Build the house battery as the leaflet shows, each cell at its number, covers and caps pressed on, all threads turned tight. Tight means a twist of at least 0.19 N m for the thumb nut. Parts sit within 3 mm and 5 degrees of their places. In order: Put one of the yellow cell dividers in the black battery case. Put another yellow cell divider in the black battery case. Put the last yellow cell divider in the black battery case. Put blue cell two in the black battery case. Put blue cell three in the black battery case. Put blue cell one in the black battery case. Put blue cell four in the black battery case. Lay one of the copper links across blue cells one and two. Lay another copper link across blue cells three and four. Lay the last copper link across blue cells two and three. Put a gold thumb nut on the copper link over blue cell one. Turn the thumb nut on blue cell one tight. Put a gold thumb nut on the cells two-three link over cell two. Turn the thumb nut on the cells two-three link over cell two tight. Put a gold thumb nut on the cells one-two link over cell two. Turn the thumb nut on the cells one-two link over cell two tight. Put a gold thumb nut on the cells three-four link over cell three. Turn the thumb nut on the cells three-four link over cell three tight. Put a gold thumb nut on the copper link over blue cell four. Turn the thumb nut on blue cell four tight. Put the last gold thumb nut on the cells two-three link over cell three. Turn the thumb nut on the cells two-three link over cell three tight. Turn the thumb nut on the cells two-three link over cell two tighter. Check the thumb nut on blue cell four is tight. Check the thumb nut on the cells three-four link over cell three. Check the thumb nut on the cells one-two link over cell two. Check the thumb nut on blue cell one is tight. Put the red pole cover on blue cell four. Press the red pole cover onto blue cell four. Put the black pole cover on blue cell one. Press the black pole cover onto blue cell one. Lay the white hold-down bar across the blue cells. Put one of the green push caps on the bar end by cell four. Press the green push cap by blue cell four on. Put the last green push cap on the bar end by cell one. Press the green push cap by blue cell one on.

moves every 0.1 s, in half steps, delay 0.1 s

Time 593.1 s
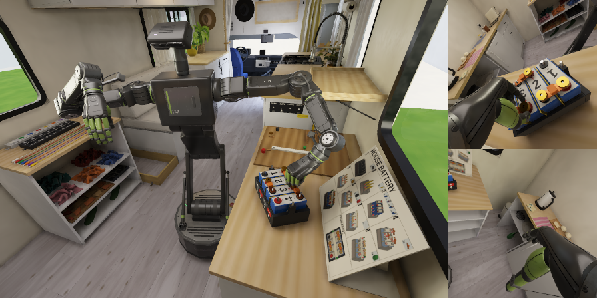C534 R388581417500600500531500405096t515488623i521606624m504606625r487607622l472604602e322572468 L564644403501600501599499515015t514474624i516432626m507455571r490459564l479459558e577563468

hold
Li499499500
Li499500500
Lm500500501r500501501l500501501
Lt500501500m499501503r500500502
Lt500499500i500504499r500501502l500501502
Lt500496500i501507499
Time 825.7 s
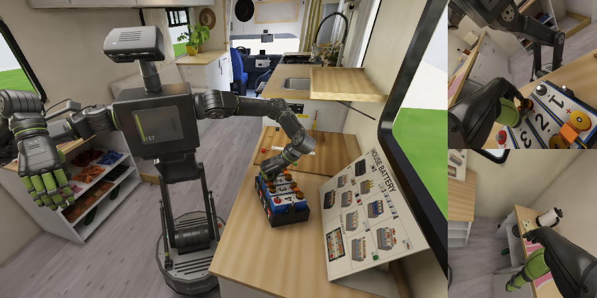C534 R393581347500600500554500416096t515488623i521606624m504606625r487607622l472604602e316572379 L540645411501600500599499483004t516464623i515435625m506455563r490457556l478458551e556594477

hold
Lt504464479i510548469
hold
L498498501500500500500
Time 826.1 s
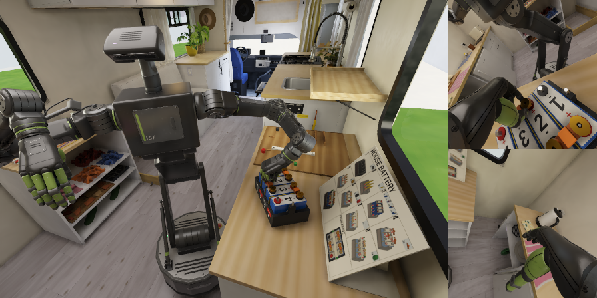C534 R394581347500600500554500416096t515488623i521606624m504606625r487607622l472604602e317572379 L540645411500600499600500493003t514464622i515435625m506455563r490457556l478458551e556595478

hold
hold
hold
L498498501500500500500
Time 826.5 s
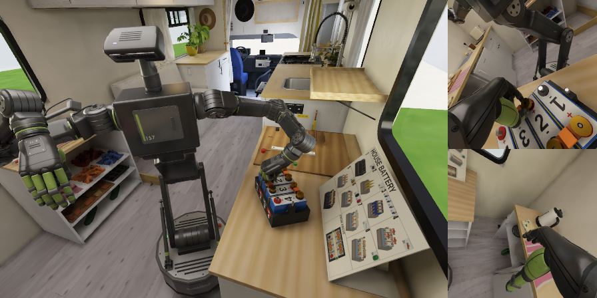C534 R394581347500600500554500416096t515488623i521606624m504606625r487607622l472604602e317572379 L540645410500600499600500494003t514463622i515436624m506455563r490457556l478458551e556595478

hold
hold
hold
L499498503500500500500
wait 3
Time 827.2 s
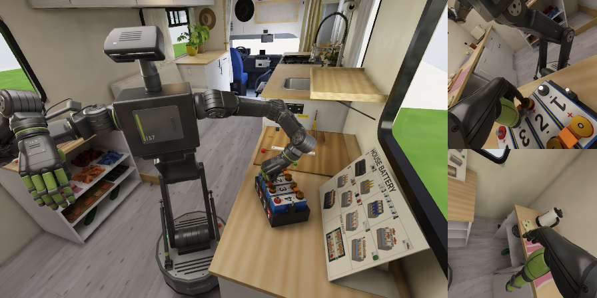C534 R394581347500600500554500416096t515488623i521606624m504606625r487607622l472604602e317572379 L540645410500600499600500494002t515463622i515436624m506455563r490457556l478458551e556596478

Lt502468484i509543475
L498498505499502498500t501484494i504522492
L498496507501506497500t500501500i500499500
Lt500502500i500497500
L500498506t500503499i500496500
Lt500510500i500493500m500501504r500502502l500501502
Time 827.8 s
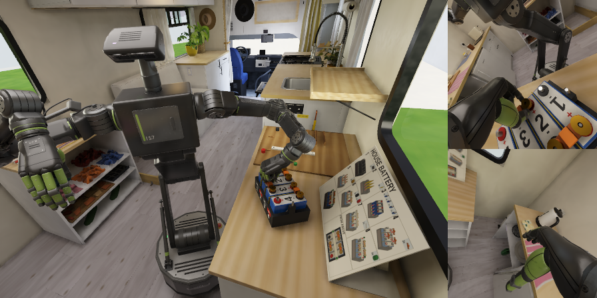C534 R394581347500600500554500416096t515488623i521606624m504606625r487607622l472604602e317572379 L540645411501600499600499492007t515467623i515433625m506455563r490457556l478458551e556595478

Lt500512501i500492500m500501506r500503504l500501503
Lt500509502i500493501m500500507r500502506l501503504
Li500500501m500500506l501501505
Li500504501m500500505r500500503
